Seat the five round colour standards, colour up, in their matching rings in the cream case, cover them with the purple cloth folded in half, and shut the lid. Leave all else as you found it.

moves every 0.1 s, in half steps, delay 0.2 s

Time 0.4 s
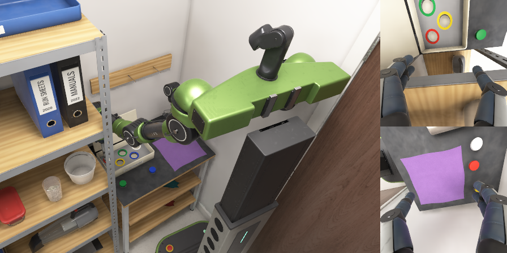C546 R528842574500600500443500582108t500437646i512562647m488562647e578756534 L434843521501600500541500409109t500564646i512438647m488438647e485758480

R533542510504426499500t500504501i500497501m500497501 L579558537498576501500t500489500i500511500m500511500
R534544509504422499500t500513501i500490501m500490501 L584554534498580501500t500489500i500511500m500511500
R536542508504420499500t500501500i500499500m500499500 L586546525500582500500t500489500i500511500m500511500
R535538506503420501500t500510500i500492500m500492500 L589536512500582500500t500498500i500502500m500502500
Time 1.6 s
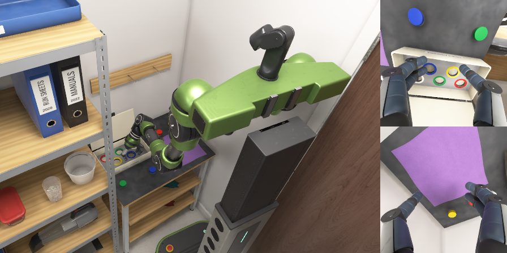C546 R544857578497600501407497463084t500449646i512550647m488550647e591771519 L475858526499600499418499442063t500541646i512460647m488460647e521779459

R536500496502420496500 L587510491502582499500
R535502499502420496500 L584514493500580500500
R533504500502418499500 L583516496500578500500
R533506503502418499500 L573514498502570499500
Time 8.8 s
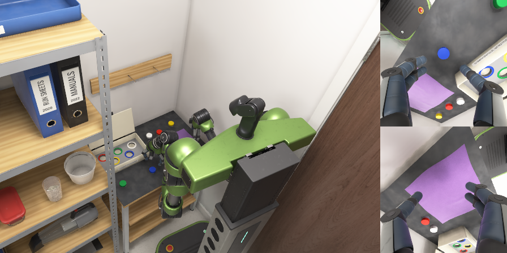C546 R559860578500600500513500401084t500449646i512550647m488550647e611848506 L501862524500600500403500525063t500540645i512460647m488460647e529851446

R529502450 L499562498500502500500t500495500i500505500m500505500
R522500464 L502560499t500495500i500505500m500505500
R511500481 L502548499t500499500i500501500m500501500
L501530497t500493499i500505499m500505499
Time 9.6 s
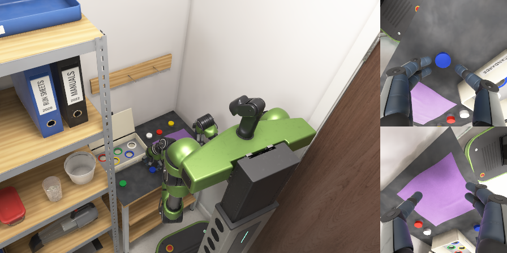C546 R564860570500600500513500401084t500449646i512550647m488550647e617850499 L501875524500600500404500527044t500530645i512469646m488469646e530851440

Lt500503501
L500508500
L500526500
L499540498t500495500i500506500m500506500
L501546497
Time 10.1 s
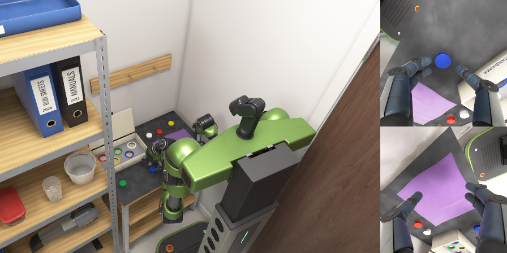C546 R564860570500600500513500401084t500449646i512550647m488550647e617850499 L501876524500600500404500527046t500532646i512469647m488469647e530851439

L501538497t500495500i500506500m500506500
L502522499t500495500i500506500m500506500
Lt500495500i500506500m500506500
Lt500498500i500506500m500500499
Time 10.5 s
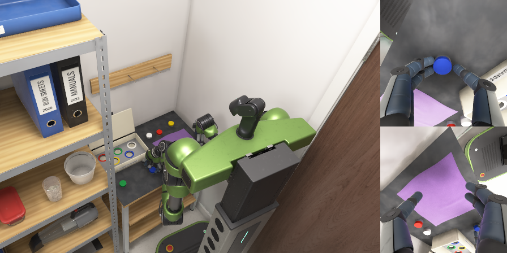C546 R564860570500600500513500401084t500449646i512550647m488550647e617850499 L501883524500600500404500527034t500527646i512475647m488475647e530851437

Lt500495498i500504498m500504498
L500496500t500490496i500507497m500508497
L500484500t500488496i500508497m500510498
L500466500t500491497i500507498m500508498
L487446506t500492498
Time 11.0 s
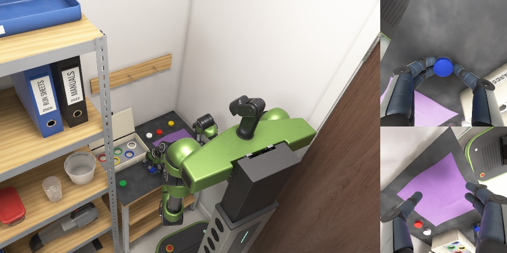C546 R564860570500600500513500401084t500449646i512550647m488550647e617850499 L501883524500600500404500527030t500524645i512477647m488477646e530851437

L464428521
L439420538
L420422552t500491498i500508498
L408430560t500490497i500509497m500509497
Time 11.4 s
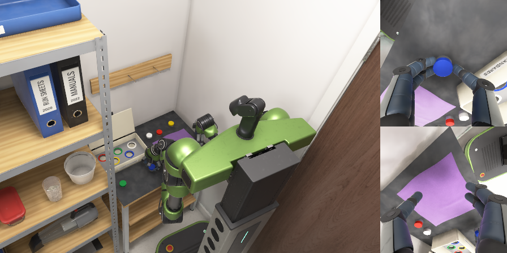C546 R564860570500600500513500401084t500449646i512550647m488550647e617850499 L497874526500600500404500527030t500524645i512477647m488477647e528851444

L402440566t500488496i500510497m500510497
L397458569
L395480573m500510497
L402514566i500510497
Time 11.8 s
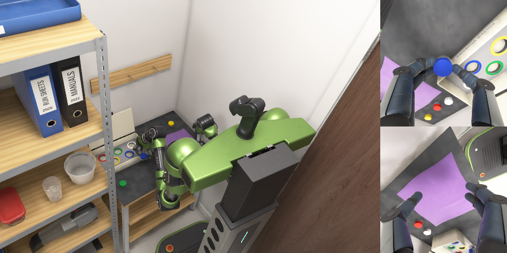C546 R564860570500600500513500401084t500449646i512550647m488550647e617850499 L482863536500600500404500527029t500524645i512478646m488477646e521847461

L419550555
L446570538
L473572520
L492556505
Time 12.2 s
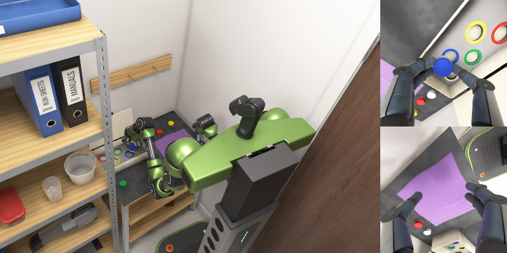C546 R564860570500600500513500401084t500449646i512550647m488550647e617850499 L466866547501600499404501527029t500524645i512478646m488477646e515843470

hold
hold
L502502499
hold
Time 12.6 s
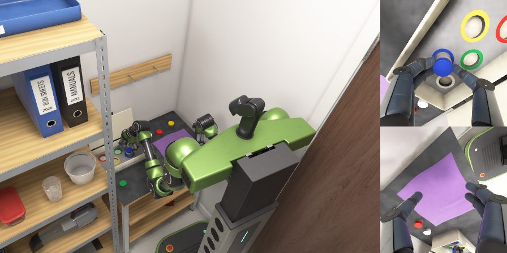C546 R564860570500600500513500401084t500449646i512550647m488550647e617850499 L464875549500600500404500527029t500524645i512478646m488477646e515844469

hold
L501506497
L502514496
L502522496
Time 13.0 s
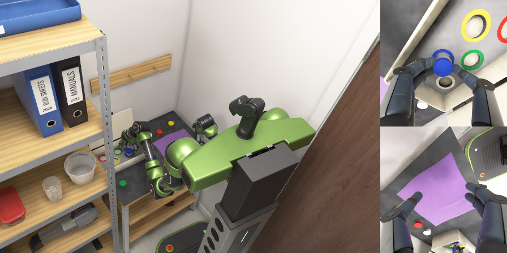C546 R564860570500600500513500401084t500449646i512550647m488550647e617850499 L464876549500600500404500527029t500524645i512478646m488477646e515844468

L502528496t500491498i500508498m500508498
L501526497t500497499i500503499m500503499
L502520499t500501500i500499500m500499500
L502510499t500502500i500498500m500498500
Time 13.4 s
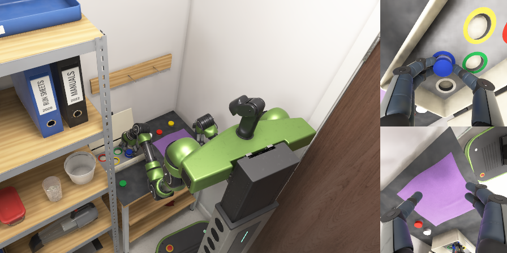C546 R564860570500600500513500401084t500449646i512550647m488550647e617850499 L464880549500600500404500527030t500524645i512477646m488477646e516844467

L501506497t500503500i500497500m500497500
Lt500503500i500496500m500497500
L501492497i500497500m500497500
L502478499t500501500
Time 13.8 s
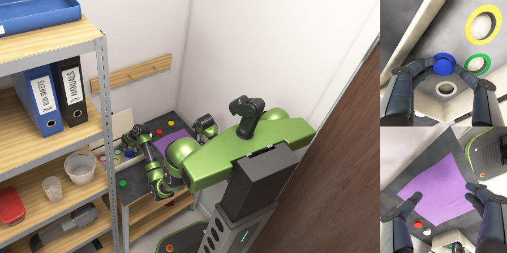C546 R564860570500600500513500401084t500449646i512550647m488550647e617850499 L464881549500600500404500527036t500527645i512475646m488474646e516844467

L503458501500502500500t500503500i500496500m500496500
L510432512500506500500m500497500
L524414525501512502500
L548422552502522503500
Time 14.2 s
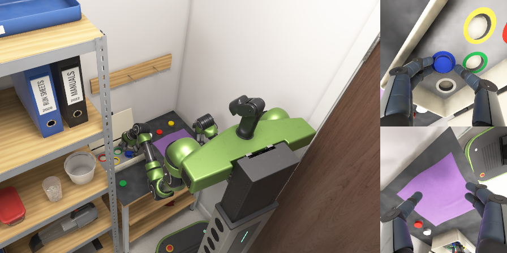C546 R564860570500600500513500401084t500449646i512550647m488550647e617850499 L465876549500600500404500528042t500530645i512471647m488470647e515844468

L569442577501532504500
L584468593501540504500
L590484601502544506500
L593494602503544505500
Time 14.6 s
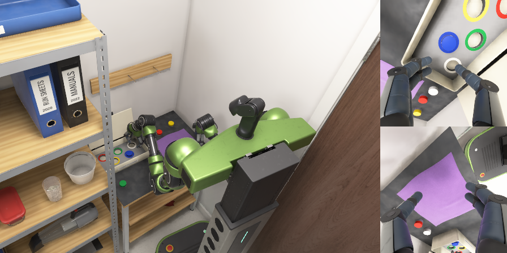C546 R564860570500600500513500401084t500449646i512550647m488550647e617850499 L474865560498600501410498543044t500531645i512470647m488470647e517841476

L593500602505544504500
L591502603506546506500
L591506603508546505500
L592506605508546505500
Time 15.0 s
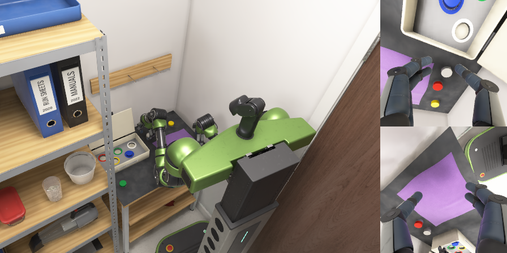C546 R564860570500600500513500401084t500449646i512550647m488550647e617850499 L489865578495600503424494565044t500531645i512470647m488470647e521837484

L590502606508546505500
L590498606507546503500
L589496604508546502500
L589494604508544502500
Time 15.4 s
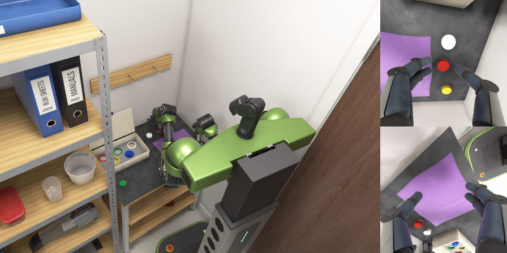C546 R564860570500600500513500401084t500449646i512550647m488550647e617850499 L504866596493600507444490582044t500531645i512470647m488470647e525831493

L585498602508544502500
L577518593508540502500
L565542577507534500500
L544558550504522499500
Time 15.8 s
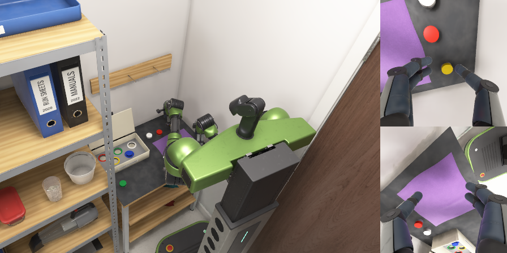C546 R564860570500600500513500401084t500449646i512550647m488550647e617850499 L520867615495599513469486594044t500531645i512470647m488470647e529822504

L521558525
L506540506
L499520498
L498506497
